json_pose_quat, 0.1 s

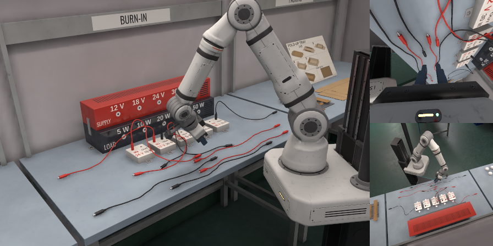R 378 -209 111, -40 -47 -79, 44 -85 29, 23. Base. Camera 547 1021 708, -8 -92 -39, -99 10 -4
{"arm": {"position": [0.378, -0.209, 0.111], "rotation": [0.204, 0.928, 0.179, -0.256], "gripper": 0.023}, "base": [0.000, 0.000, 0.000]}

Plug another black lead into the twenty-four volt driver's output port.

{"arm": {"position": [0.365, -0.211, 0.078], "rotation": [0.112, 0.915, 0.226, -0.315]}}
